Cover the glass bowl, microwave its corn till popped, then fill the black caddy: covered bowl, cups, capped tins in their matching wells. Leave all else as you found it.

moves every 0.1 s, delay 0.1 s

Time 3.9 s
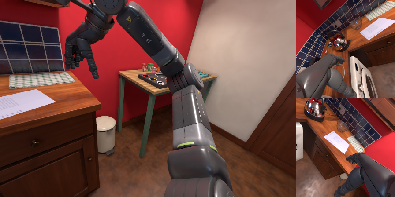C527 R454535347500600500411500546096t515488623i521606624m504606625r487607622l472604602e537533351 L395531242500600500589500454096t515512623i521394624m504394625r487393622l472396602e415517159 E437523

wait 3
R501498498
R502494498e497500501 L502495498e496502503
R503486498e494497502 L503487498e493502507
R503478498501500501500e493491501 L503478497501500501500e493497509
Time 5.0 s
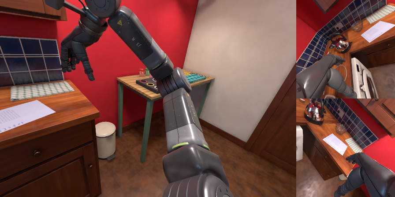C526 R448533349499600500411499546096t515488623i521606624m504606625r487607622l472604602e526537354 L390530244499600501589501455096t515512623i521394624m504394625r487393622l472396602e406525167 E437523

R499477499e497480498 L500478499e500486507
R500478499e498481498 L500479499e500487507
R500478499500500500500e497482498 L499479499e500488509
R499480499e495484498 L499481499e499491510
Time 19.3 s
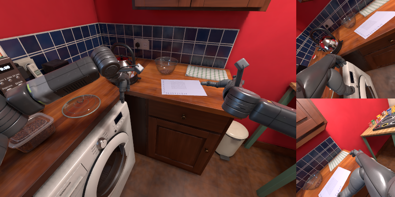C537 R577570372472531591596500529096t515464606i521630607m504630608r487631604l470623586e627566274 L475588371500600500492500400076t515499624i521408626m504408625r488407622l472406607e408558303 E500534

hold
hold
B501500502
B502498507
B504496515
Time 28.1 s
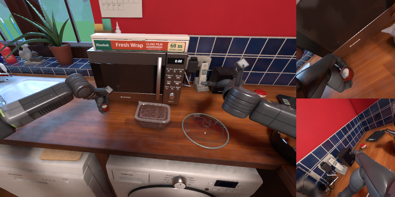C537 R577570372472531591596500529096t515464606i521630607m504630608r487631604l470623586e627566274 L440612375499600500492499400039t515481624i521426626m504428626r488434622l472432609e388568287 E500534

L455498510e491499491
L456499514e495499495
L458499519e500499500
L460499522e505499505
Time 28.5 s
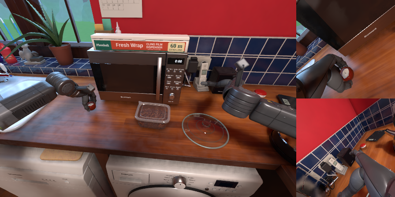C537 R577570372472531591596500529096t515464606i521630607m504630608r487631604l470623586e627566274 L421612380500600499492499400039t515481624i522426626m504428625r488434622l472432609e386568285 E500534

L463498526
L468499525
L473500522
L480503515
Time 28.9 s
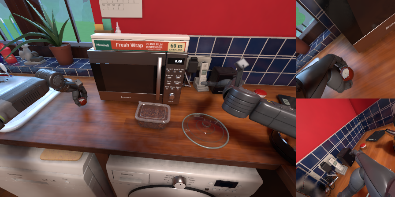C537 R577570372472531591596500529096t515464606i521630607m504630608r487631604l470623586e627566274 L406612390500600499492499400039t515481624i522426626m504428625r488434622l472432609e392568290 E500534

L487508509
L494512503
L498512500
L500509499
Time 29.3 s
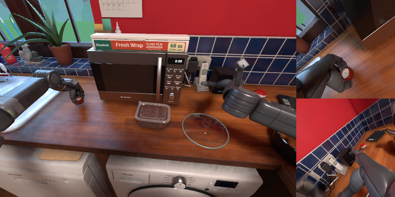C537 R577570372472531591596500529096t515464606i521630607m504630608r487631604l470623586e627566274 L401616394500600499492499400039t515481624i522426626m504428625r488434622l472432609e394570292 E500534

hold
hold
L500499499
hold
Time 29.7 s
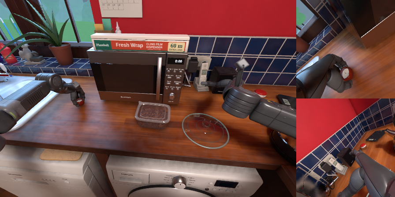C537 R577570372472531591596500529096t515464606i521630607m504630608r487631604l470623586e627566274 L401618394499600500492500400039t515481624i522426626m504428625r488434622l472432609e394570292 E500534

hold
hold
hold
L501498499
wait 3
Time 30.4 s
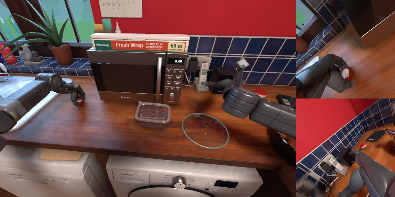C537 R577570372472531591596500529096t515464606i521630607m504630608r487631604l470623586e627566274 L402618394499600500492500400039t515481624i522426626m504428625r488434622l472432609e394570292 E500534

R505492493499501500500 L501499499t501493499i499505499m500502499
R511484486499503500500 Lt501500500i500501500m500501500
R517474478498504499500 Lt500501500i500499500m500499500r500499500l500499500
R522468473497505499500 L500496498t500501500i500498500m500498500r500498500l500498500
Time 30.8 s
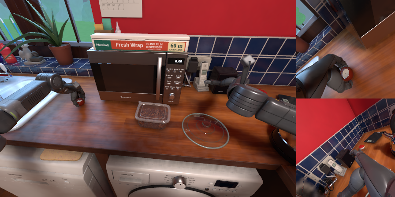C537 R581564367475533591597500526096t515464606i521630607m504630608r487631604l470623586e629564270 L402618394499600500492500400042t515483624i522425626m504428625r488434622l472431609e394570292 E500534

R525464470497506499500 L500486498t500501500i500498500m500497500r500497500l500497500
R525464470497506499500 L502475498t500502500i500497500m500497500r500496500l500496500
R525464470496506499500 L512469492t500508500i500492500m500491500r500488500l500487500
R525465471496506500500e507485483 L524470483t500513500i500487500m500486500r500480500l500483500
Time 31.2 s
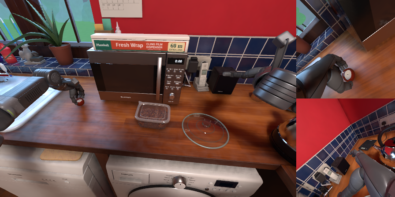C537 R592550355484538591598500518096t515464606i521630607m504630608r487631604l470623586e633559263 L404610393500600500492500400049t515486624i522421626m504423625r488428622l472425610e393567292 E500534

R523466471497506500500e506486484 L536480475t500516500i500484500m500483500r500481500l500481498e484491486
R521468473497505499500 L544491471t500517500i499484500m500482500r500481500l501484496
R516476480498504499500 L548498470t500517499i499487500m500482500r500483499l501487495
R511484488499503500500 L549497471t500517495i500484495m500482497r500479497l500485492
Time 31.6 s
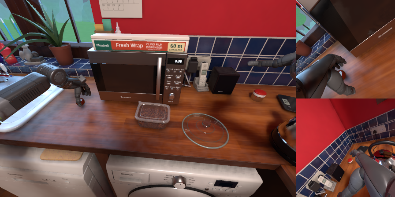C537 R601538345491541591599500510096t515464606i521630607m504630608r487631604l470623586e635554257 L421605383499600500493500400091t515507624i521400626m504401626r487403622l473403606e387565287 E500534

R505492494499502500500 L550495473500501499500t500516493i500483492m500482494r500480494l499483489
L551494476t501516491i500481489m500487492r500482491l499483487
L551492479499501500500t498516489i500478485m500484488r500485490l498484486e510494511
L552490481499501500500t498513491i500486489m500487490
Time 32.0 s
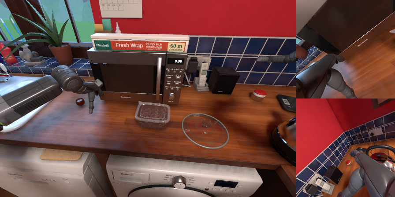C537 R603536344492542590600500509096t515464606i521630607m504630608r487631604l470623586e635554257 L442603372499600500492500400096t515527615i521380616m504381617r487380613l472385594e389565288 E500534

L554488483t499508494i500492493r500491493
L554488485t500503497i500498497l499496496
L554487486500501500500t500501498
L553488486t501500499e528492520
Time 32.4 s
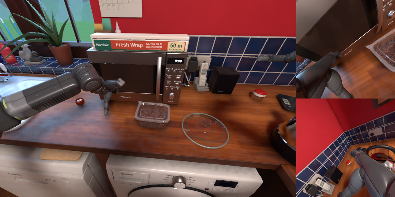C537 R602536344492542590600500509096t515464606i521630607m504630608r487631604l470623586e635553257 L467597365499600500491500400096t514534608i521373609m504372610r487371607l470377586e398563296 E500534

L553491487500502500500e533492521
L554493489e537494521
L555498491500502499500e540498520
L554501493500502499500e542498518
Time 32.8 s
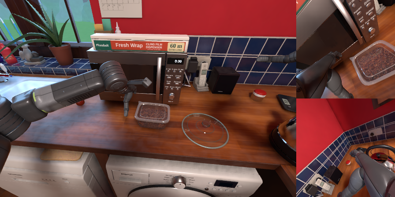C537 R602536344492542590600500509096t515464606i521630607m504630608r487631604l470623586e635554257 L487596362499600500489500401096t515534608i521372609m504372610r487371606l470377585e413560305 E500534

L551505495500502500500
L548507496500502500500
L536506498
L525505499
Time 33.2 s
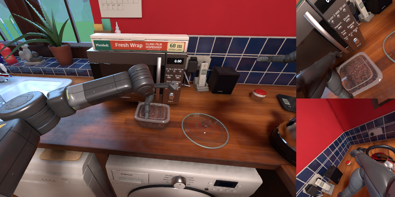C537 R602536344492542590600500509096t515464606i521630607m504630608r487631604l470623586e634553257 L507599360499600499486499401096t515534608i521372609m504372610r487371606l470377585e429561310 E500534

L511502499
hold
hold
hold
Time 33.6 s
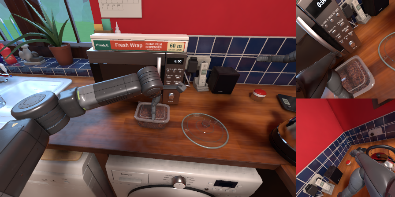C537 R602536344492542590600500509096t515464606i521630607m504630608r487631604l470623586e635553257 L510599361499600500486500401096t515534608i521372609m504372610r487371606l470377585e432562311 E500534

L499499499500501500500
hold
L496501499
L489505499
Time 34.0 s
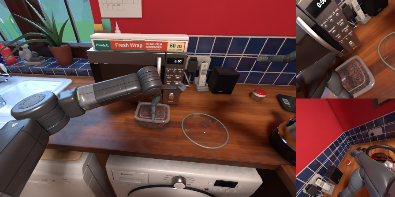C537 R602536344492542590600500509096t515464606i521630607m504630608r487631604l470623586e634553257 L509600361499600500485499401096t515534608i521372609m504372610r487371606l470377585e431562311 E500534

L485510500
L486515500
L490516499
L495515499e497505499
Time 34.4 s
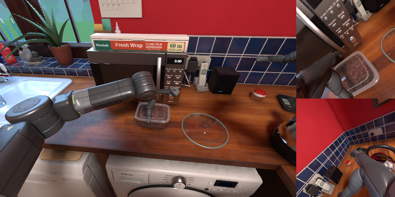C537 R602536344492542590600500509096t515464606i521630607m504630608r487631604l470623586e635553257 L505606361499600499485499401096t515534608i521372609m504372610r487371606l470377585e427565310 E500534

L498509499
L500503499
hold
L499499499
